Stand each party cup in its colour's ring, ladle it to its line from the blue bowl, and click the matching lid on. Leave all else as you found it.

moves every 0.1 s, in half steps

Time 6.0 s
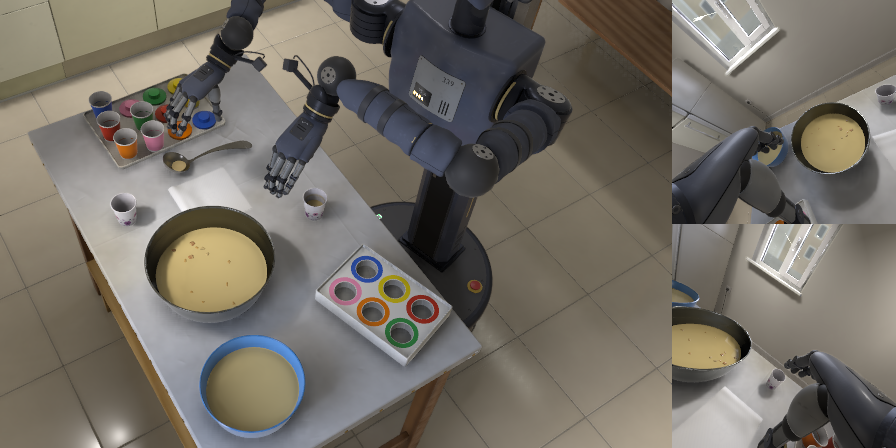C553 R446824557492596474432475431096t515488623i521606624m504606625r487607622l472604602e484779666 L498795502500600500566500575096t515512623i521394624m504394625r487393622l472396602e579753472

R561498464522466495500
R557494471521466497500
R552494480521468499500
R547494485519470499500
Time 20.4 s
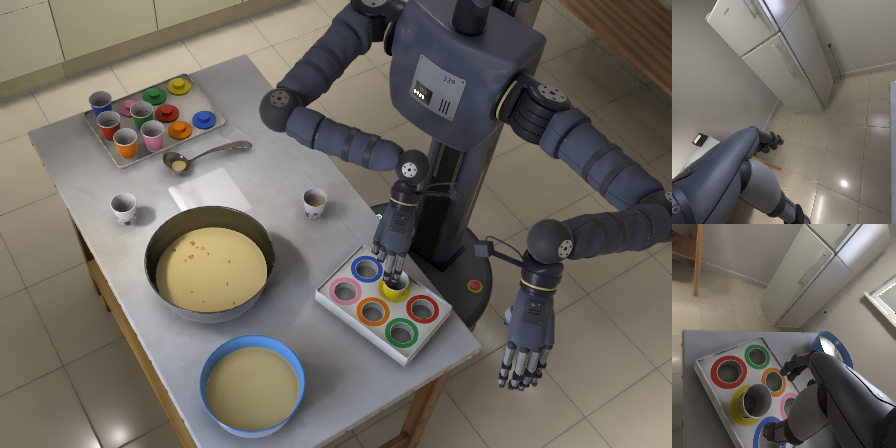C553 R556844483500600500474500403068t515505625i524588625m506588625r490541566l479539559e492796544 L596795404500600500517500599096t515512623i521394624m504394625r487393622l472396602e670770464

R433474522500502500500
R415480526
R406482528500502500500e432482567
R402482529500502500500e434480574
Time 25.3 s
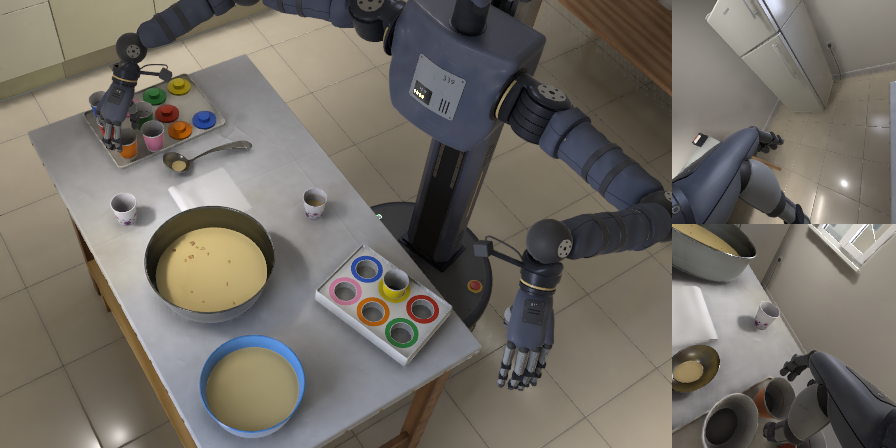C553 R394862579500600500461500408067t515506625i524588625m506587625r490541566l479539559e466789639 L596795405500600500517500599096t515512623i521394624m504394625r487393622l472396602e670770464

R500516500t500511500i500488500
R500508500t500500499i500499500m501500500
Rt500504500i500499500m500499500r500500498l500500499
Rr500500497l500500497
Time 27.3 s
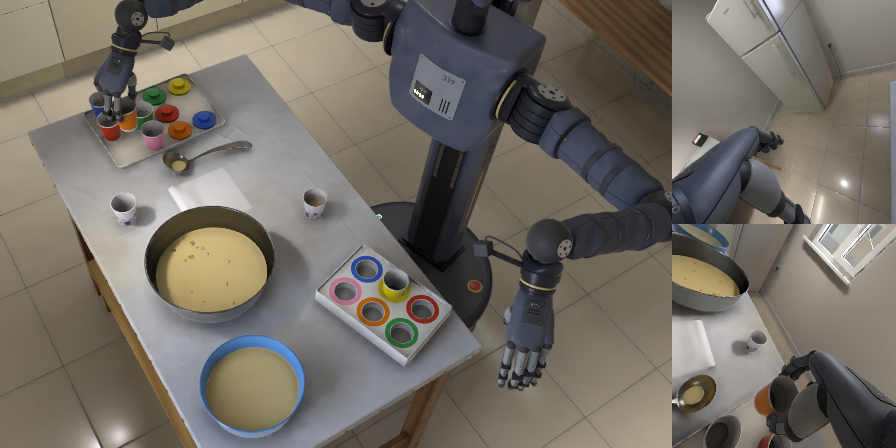C553 R400834575500600500462500408046t515516625i524577625m506577625r490541559l478541554e469781647 L596795405500600500517500599096t515512623i521394624m504394625r487393622l472396602e670770464

R573498448500498500500
R582500442500496500500
R585500441
R585498439500496498500e498494500
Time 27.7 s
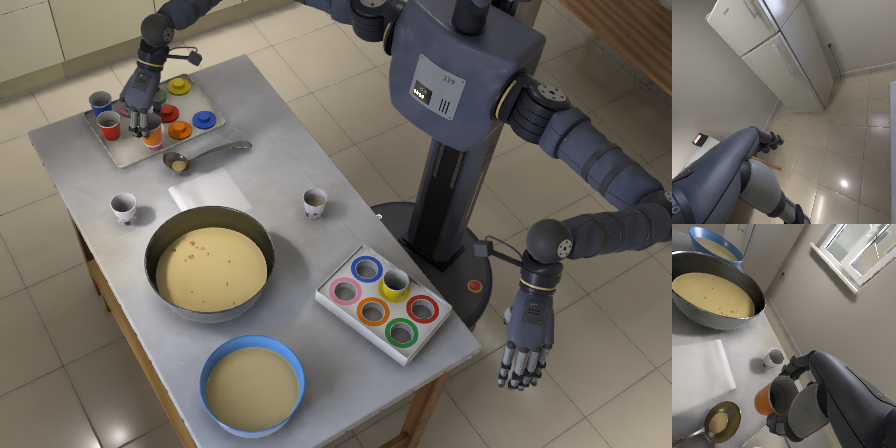C553 R417834563499600501464500407046t515516625i524577625m506577625r490541559l478541554e471781649 L596795405500600500517500599096t515512623i521394624m504394625r487393622l472396602e670770464

R585500439e493494494
R585500439498496500500
R585500441
R585500441500496498500
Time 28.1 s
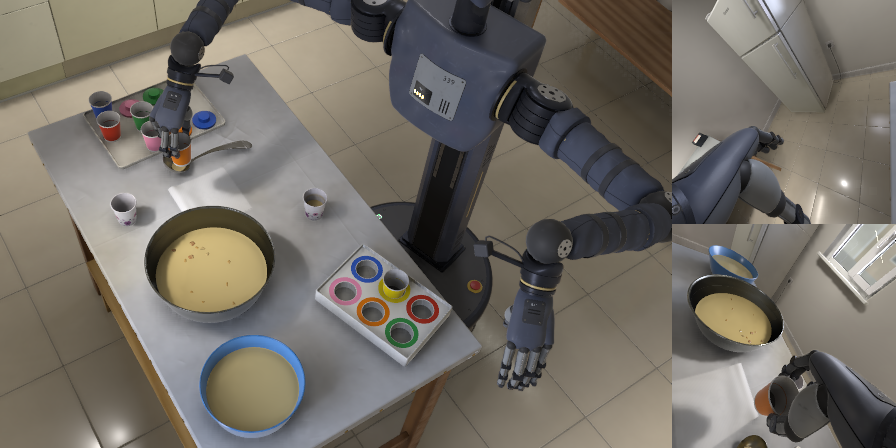C553 R434834550500600500466500406046t515516625i524577625m506577625r490541559l478541554e469780647 L596795405500600500517500599096t515512623i521394624m504394625r487393622l472396602e670770464

R585500439
R585500439500498500500
R585500441500496500500e481500454
R585500441
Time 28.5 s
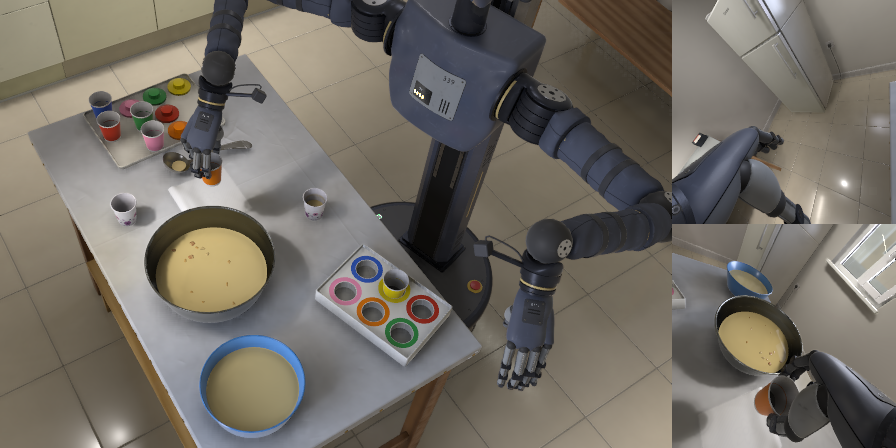C553 R455834535500600501469501405046t515516625i524577625m506577625r490541559l478541554e465781638 L596795405500600500517500599096t515512623i521394624m504394625r487393622l472396602e670770464

R585500441500496500500
R585500439
R585500439500498500500
R585500441500496500500
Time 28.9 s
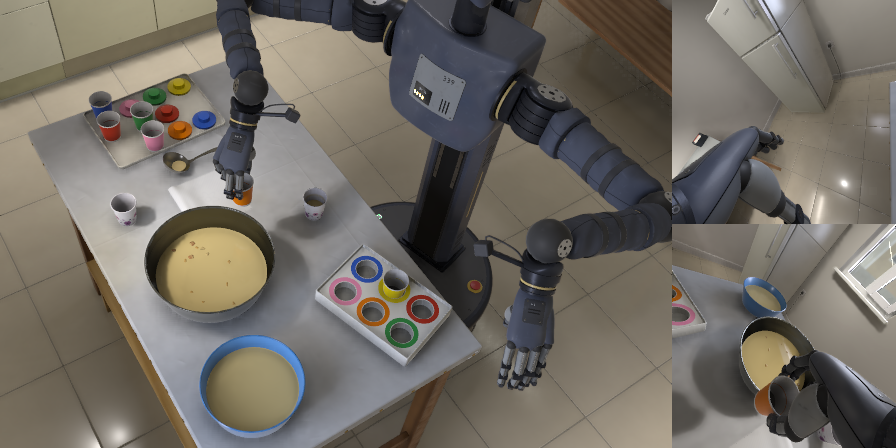C553 R474834521500600501471501404046t515516625i524577625m506577625r490541559l478541554e461783622 L596795405500600500517500599096t515512623i521394624m504394625r487393622l472396602e670770464

R585500441e493506412
R585500441498496500500e499502407
R585500441e503504406
R585500441500496500500e511508400
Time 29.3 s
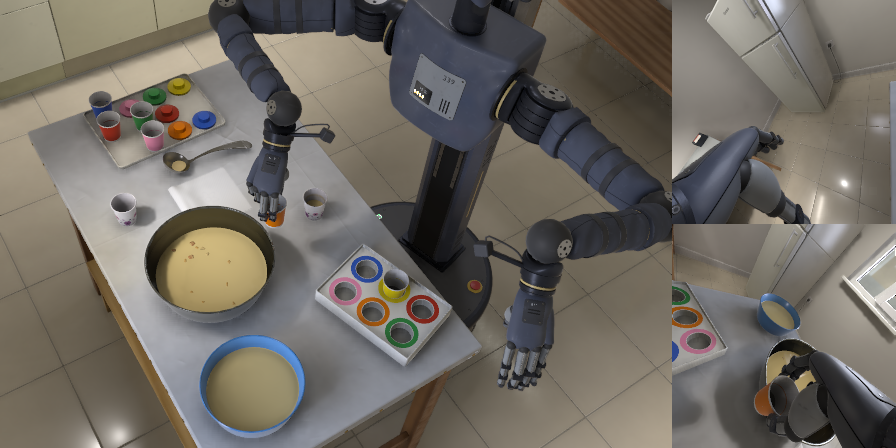C553 R490834509500600500473500404046t515516625i524577625m506577625r490541559l478541554e460785602 L596795405500600500517500599096t515512623i521394624m504394625r487393622l472396602e670770464

R585498439e517506399
R585500439500498500500e526506397
R585500441500496500500e533508401
R585498441498496500500e538504406
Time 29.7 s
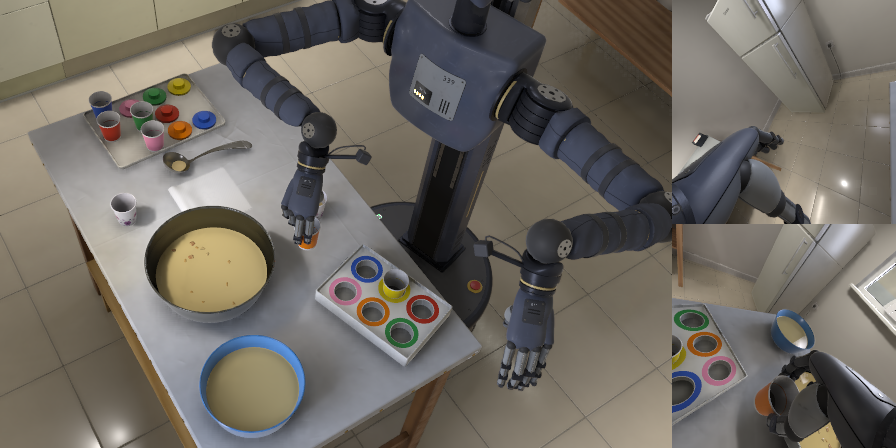C553 R511834493500600501476501403046t515516625i524577625m506577625r490541559l478541554e465786579 L596795405500600500517500599096t515512623i521394624m504394625r487393622l472396602e670770464

R585498441498496500500
R585500441
R585500441500498500500
R585500441500496500500e561498420
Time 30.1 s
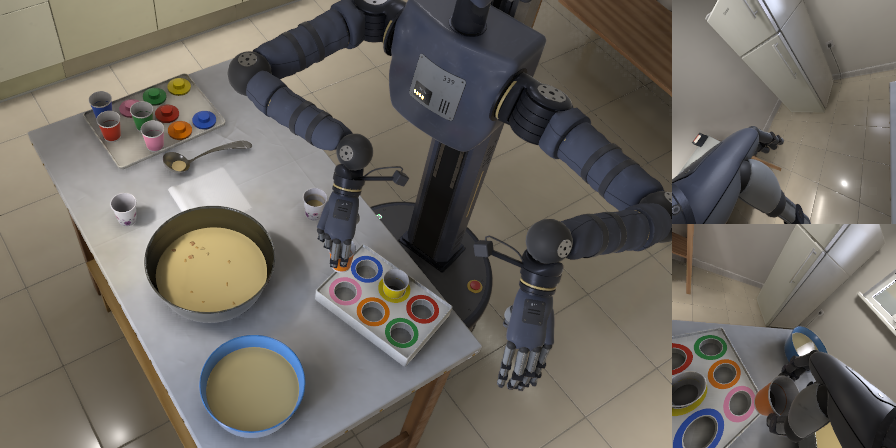C553 R530834479500600501478501402046t515516625i524577625m506577625r490541559l478541554e476787559 L596795405500600500517500599096t515512623i521394624m504394625r487393622l472396602e670770464

R580500444e561496431
R570502450498498500500e560502441
R555514462498498500500e548508458
R537528476
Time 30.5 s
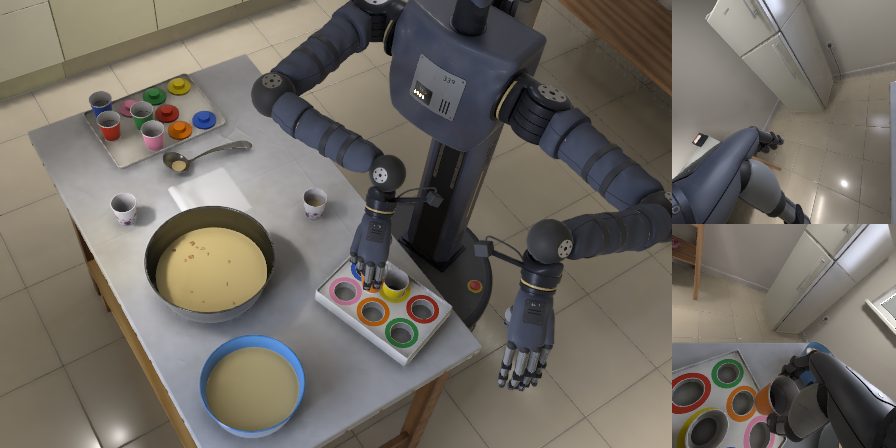C553 R544835469500600501480501402046t515516625i524577625m506577625r490541559l478541554e488787545 L596795404500600500517500599096t515512623i521394624m504394625r487393622l472396602e670770464

R520546486498498500500
R508560494
R500562498500500500500
R500556502
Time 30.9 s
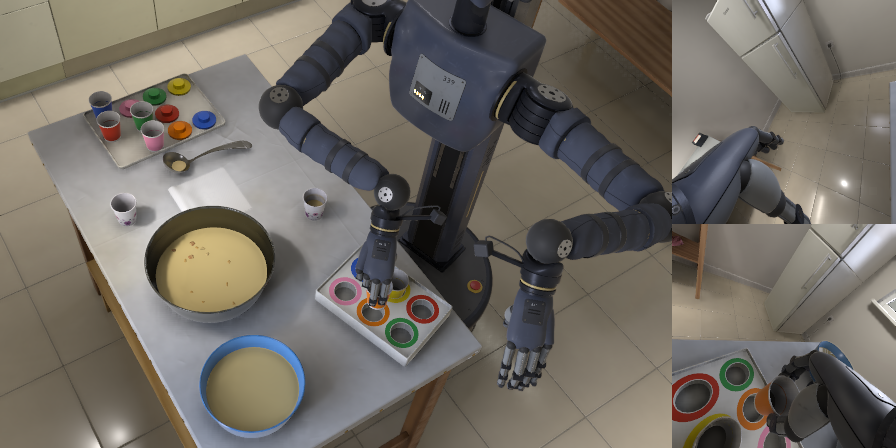C553 R548847466500600500481500402046t515516625i524577625m506577625r490541559l478541554e492794544 L596795405500600500517500599096t515512623i521394624m504394625r487393622l472396602e670770464

R500538502
R500518502
R500508502
R500502500
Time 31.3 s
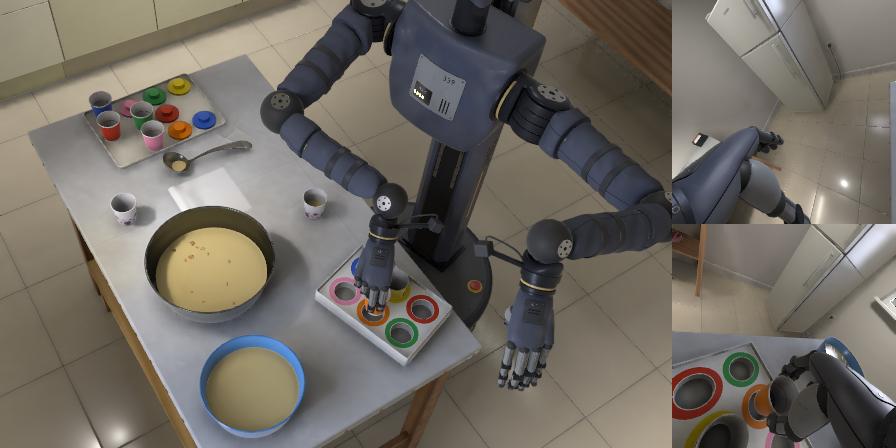C553 R548853466500600500481500402046t515516625i524577625m506577625r490541559l478541554e492798544 L596795405500600500517500599096t515512623i521394624m504394625r487393622l472396602e670770464

Rt499505499i500498500m500497499
hold
hold
R498506501
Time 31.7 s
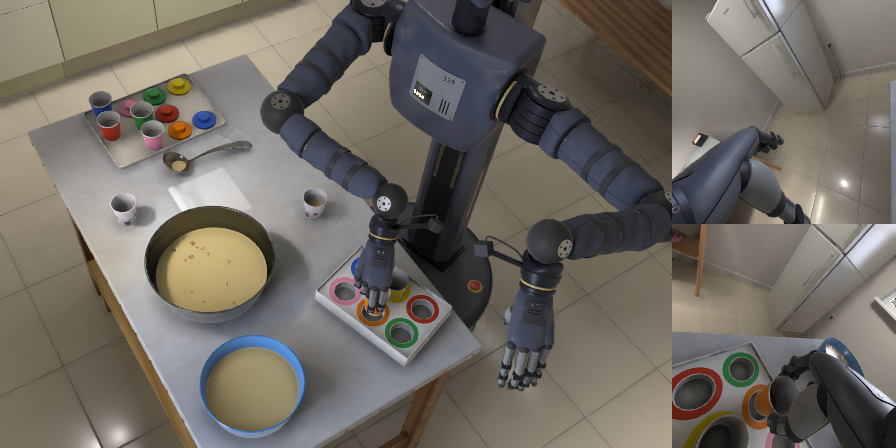C553 R548853466500600500481500402046t514516624i524577625m506577625r490541559l478541554e492798544 L596795405500600500517500599096t515512623i521394624m504394625r487393622l472396602e670770464

R498514501
R498522500e500504502
R498528500
R498532500
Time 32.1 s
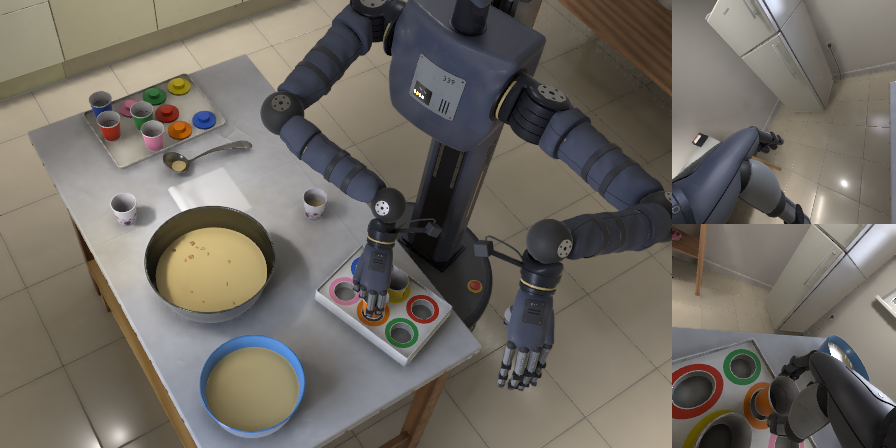C553 R548857466500600500481500402046t514516624i524577625m506577625r490541559l478541554e493799545 L596795405500600500517500599096t515512623i521394624m504394625r487393622l472396602e670770464

R500532502
R500524502
R500516500t501504500
R500508500t500501500i500499500m500499500
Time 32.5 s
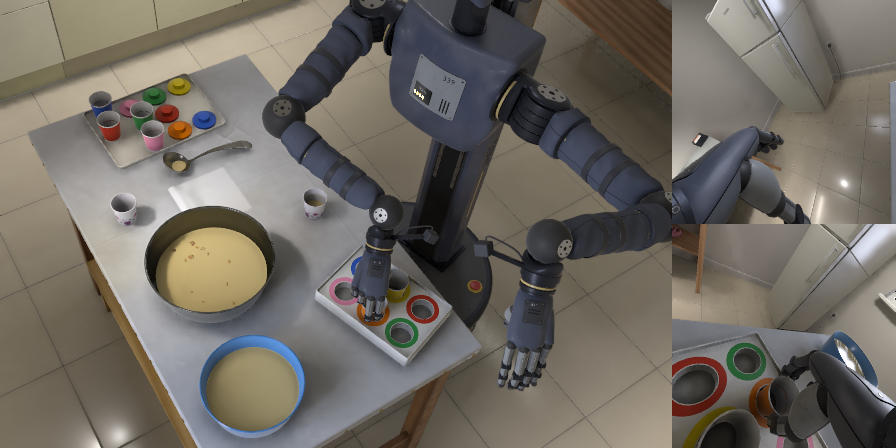C553 R548863466500600500481500402046t514516624i524577625m506577625r490541559l478541554e494802545 L596795405500600500517500599096t515512623i521394624m504394625r487393622l472396602e670770464

Rt500499500i500501500m500501500
Rt500498500i500503500m500503500
Rt500497500i500504500m500504500
Rt500496500i500505500m500504500
